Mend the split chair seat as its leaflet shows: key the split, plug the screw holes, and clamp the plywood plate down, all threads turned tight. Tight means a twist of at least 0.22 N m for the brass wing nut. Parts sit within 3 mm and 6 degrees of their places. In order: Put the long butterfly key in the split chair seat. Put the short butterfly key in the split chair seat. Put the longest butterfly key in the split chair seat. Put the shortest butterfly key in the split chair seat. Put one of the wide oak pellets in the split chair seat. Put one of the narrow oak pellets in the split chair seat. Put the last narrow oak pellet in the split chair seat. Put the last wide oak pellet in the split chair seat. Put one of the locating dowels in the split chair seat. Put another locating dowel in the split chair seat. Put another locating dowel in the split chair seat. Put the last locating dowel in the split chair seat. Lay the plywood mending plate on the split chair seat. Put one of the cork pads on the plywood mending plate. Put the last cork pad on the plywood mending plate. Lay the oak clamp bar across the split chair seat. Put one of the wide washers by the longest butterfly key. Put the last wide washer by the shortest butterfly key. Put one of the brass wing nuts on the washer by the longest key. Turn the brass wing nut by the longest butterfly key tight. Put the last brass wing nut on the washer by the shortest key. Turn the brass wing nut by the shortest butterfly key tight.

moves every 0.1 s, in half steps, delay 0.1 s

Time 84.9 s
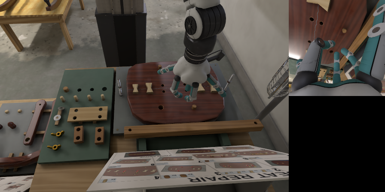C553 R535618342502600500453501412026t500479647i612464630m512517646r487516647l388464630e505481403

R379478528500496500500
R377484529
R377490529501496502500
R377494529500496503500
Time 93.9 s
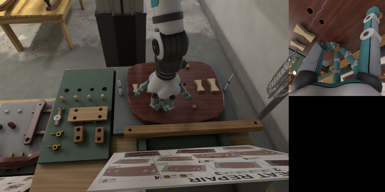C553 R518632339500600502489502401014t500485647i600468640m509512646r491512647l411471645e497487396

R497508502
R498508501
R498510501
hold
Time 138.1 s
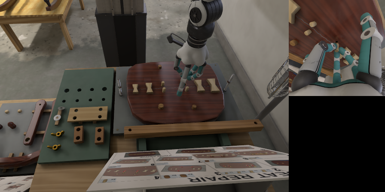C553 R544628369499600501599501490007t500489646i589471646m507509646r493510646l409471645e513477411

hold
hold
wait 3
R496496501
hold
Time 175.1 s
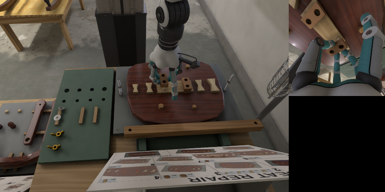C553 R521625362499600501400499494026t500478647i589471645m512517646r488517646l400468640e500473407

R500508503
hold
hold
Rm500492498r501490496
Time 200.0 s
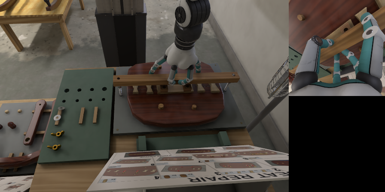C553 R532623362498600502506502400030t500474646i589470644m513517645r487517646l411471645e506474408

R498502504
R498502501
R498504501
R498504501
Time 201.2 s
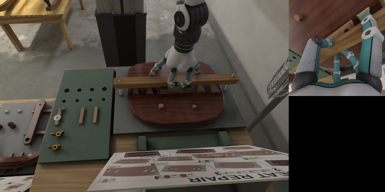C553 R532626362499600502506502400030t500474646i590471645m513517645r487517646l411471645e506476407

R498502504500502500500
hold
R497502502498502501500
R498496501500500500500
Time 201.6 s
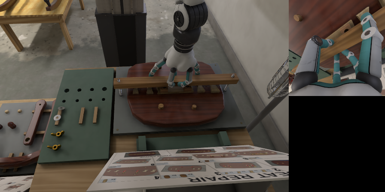C553 R532626362499600501506501400030t500474646i589471645m513517645r487517646l411471645e506476407

hold
hold
hold
hold
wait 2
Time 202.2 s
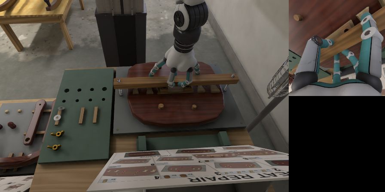C553 R532626362499600501506501400030t500474646i589470645m513517645r487517646l411471645e506476407

R497498502
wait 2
R498500504t500527484m506479492r494479492l499500500
Rt500516493i504499498m509490499r491490499l495499498
Rt500487505i510497494m523516507r477517507l487496492
Rt500456507i519494488m529535507r471535506l481494488
R498502501t500444502i518494487m526544501r473544501l483494488
Ri512496490m515534497r485533497l489496491
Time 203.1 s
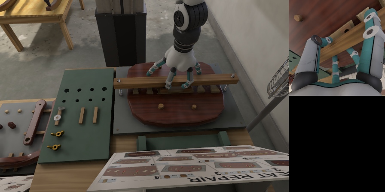C553 R532626362499600501506501400073t500458652i600467640m533532653r468532653l399467638e506476407

Rt500476494m512524494r488524494
Rm508514495r492514495l497499497
Rl496499496
Rt500497499
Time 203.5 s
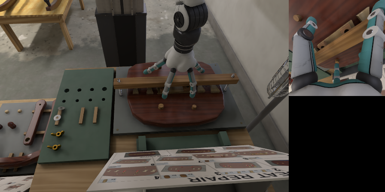C553 R532626362499600501506501400157t500412648i608465634m550569648r449569648l390464632e506476407

Rt500501499i505499495m500500499l498499498
R494486502t500509500m498497500r502497500
R487472500t500513500m496494500r504494500
R472464496500502500500t500511500m495493500r506492500l498500498
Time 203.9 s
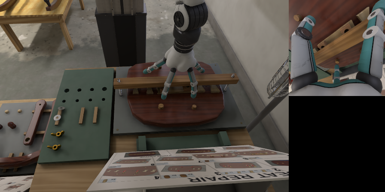C553 R532626362499600501506501400158t500414647i608465634m551571647r448572647l389464631e506476407

R456462490500504500500t500507500m494492500r506492500
R445468486500506500500t500505500m494492500r506492500
R439474485500508500500t500504500m494491500r506492500
R437480485500510500500t500504500m493491500r506492500
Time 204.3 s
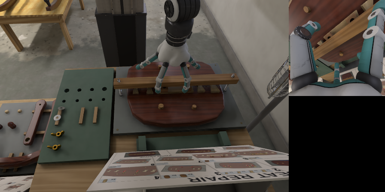C553 R524618360499600501503501400133t500426647i608465633m544561647r456561647l390464632e500470409

R435486486500514500500t500505500m493491500r506492500
R435488486500516500500t500507500m493491500r506492500
R435490486498518501500t500507500m494491500r506491500
R435492486498518501500t500508500m494491500r506491500
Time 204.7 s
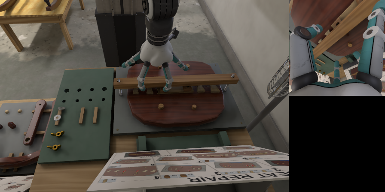C553 R510615356500600501493501400112t500433647i608465633m536550647r463551647l390464632e492467408

R435494486500520500500t500508500m493491500r507491500
R434494484500522500500t500508500m493491499r507491500
R434496484500524500500t500507500m493490495r507491497
R435496486500524500500t500508500m493490491r507491493
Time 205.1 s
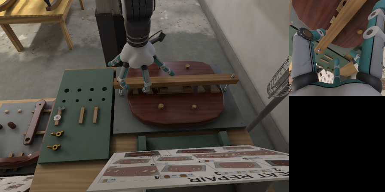C553 R496614352500600501478501402087t500443647i608465633m528539647r471540647l390464632e484467407

R435498486498524501500t500510500m494491489r507491490
R434498484498526501500t500511497m494492491r506491489
R434498484500526500500t500511492m494492494r506492492
R434498484500526500500t500511489m495493498r506492496
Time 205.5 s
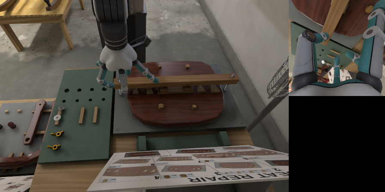C553 R482614348500600501460501408059t500455646i608465633m519527635r480528637l390464632e477467406

R434500484498528501500t500510489m498498499r502498498
R434500484498528501500t500510493m498497500r502497500
R435498486500526500500t500509497r502497500
R435500486500526500500t500504501m499499500r500499500
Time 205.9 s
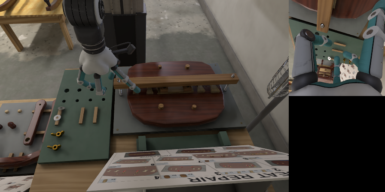C553 R468614344500600500442501418040t500469633i608465633m515521633r484522633l390464632e469469404

R437504485498526501500t500500499i503499497m496495496r504495496l499499499
R437506485498526501500t500495499i505498496m500499500r501499500l497499497
R435506483498524501500t500499499m501501501r500500501
R435510486500522500500t500504500
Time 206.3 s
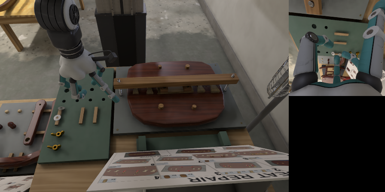C553 R455615341501600500427500431032t500472632i609465633m513517631r487518631l390464632e462471402

R436512488500522500500t500508497i500500499m497497498r503496498l499500499
R438516486498520501500t500501500i501500500m500501500r499500500l498499498
R439520485498518501500t500500501i501500499l496499496
R442526486500518500500t500500502m502502501r498502501l496499496
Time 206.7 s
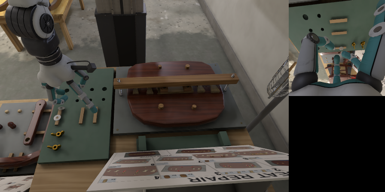C553 R441618337501600500417500444028t500476631i611464630m513518631r487517632l390464632e455476400

R445530486500516500500
R450538490498512501500
R457544492498510501500
R468550494501508502500
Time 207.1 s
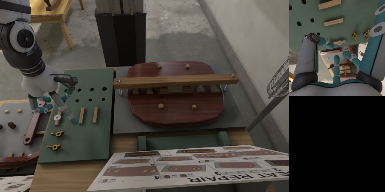C553 R429625334501600500411501454032t500476633i613464629m514519632r486519632l389464631e448484396

R476552495500506500500
R487546500498504501500
R494532502
R498518501
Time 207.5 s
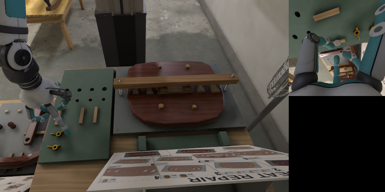C553 R423636332501600500409501459032t500476633i613464629m514519632r486519632l389464631e444494393

hold
hold
hold
hold
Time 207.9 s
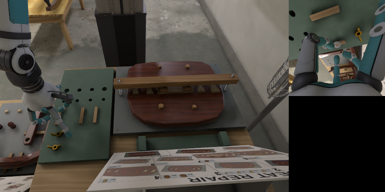C553 R423639332500600500409500459032t500476633i613464629m514519632r486519632l389464631e444496392

hold
R503498500
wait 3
R501508502500510500500
R502518503500518500500
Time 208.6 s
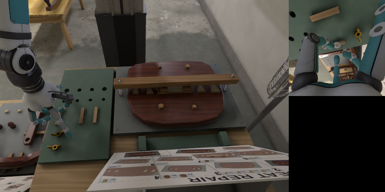C553 R423639332500600500409500459032t500476633i613464629m514519632r486519632l389464631e444496392

R502524503500518500500
R500524503500514500500
R498522501500508500500
R498514501
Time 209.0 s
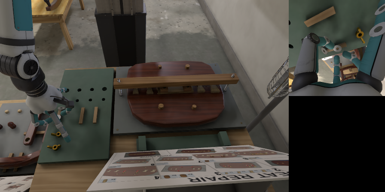C553 R424644332500600500405500470032t500476633i613464629m514519632r486519632l389464631e444499390

hold
hold
hold
R501498502t500504500m498498500r502498500l498499498
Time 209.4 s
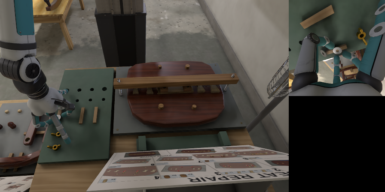C553 R424646332500600500404500471032t500476633i613464629m514519632r486519632l389464631e443501390

Rt500505500m497496500r503496500
Rt500505500
Rt500505500m497496500r503496500
Rt500505500m497496500r503496500
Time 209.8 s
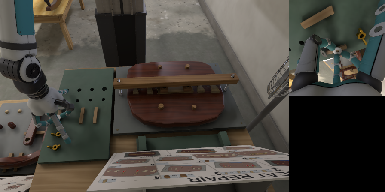C553 R424646332500600500404500471022t500482633i613464629m512516632r488516632l389464631e443501390

Rt500505500m497496500r503496500
Rt500500499m501500500r503496500
Rt500503497i499500501m499498498r501498498
Rt500505496i497501503m498497497r502497497l501500501
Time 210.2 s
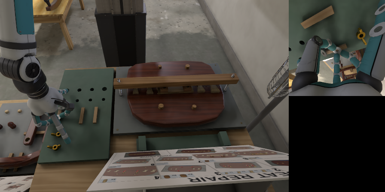C553 R424645332500600500404500471018t500483634i613464629m511515633r490513634l389464631e443501390

Rt500505497i495502504r502498497l503501503
Ri494502505l504501503
Ri494502505l504501503
Ri495501504l503501503
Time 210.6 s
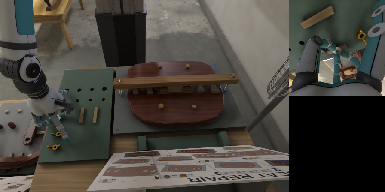C553 R424646332500600500404500471018t500484633i607465634m511515633r490514633l393465634e443501390

Ri495502504l505502504
R498492501i494502504
R500476503
R502450503i496501503m498496498r502497497
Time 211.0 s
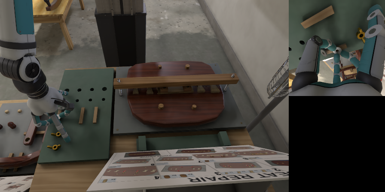C553 R424645332500600500404500471018t500484633i601467639m511515633r490514633l398467638e443501390

R507426502i496501502l502501501
R518410504
R530404507i497501502l503501502
R546406511i498501501l505501503
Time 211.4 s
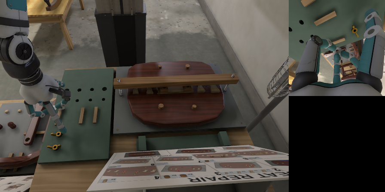C553 R426628333500600500404500471018t500484633i596469641m511515633r490514633l400468639e446489394

R561416515
R577428517
R594440520
R608454525r503496497l502501501
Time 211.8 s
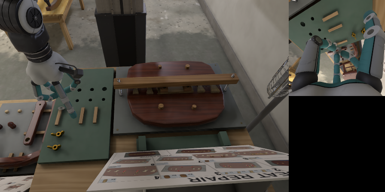C553 R441611336500600500404500471018t500484633i594470642m511515633r490514633l404469642e454474401

R616466526
R622478527
R625488527
R625494527t500505497i498500501m498495497l502501501
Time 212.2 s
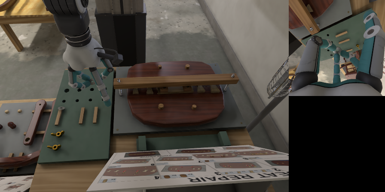C553 R467605341499600500404499471018t500484633i594470642m511515633r490514633l406469643e467465407

R622496527i497501502l503501502
R622498527
R623498528i497501502r503496496l503501501
R625498527
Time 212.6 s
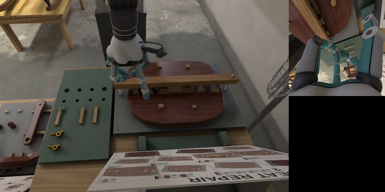C553 R494605347499600500404499471018t500484633i592470644m511515633r490514633l408470644e480463410

R623498528
R623500528
R622498527
R622498527
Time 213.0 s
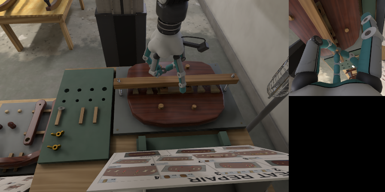C553 R521605353499600500404499471018t500484633i590471645m511515633r490514632l410471645e494464413

R623498526
R623500528
R623502528
R622506527
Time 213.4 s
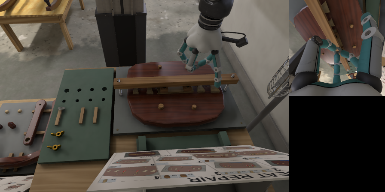C553 R549605359499600500404499471018t500484633i590471645m511515633r490514632l410471645e507467416

R621508525
R613514526
R599522524
R581528519
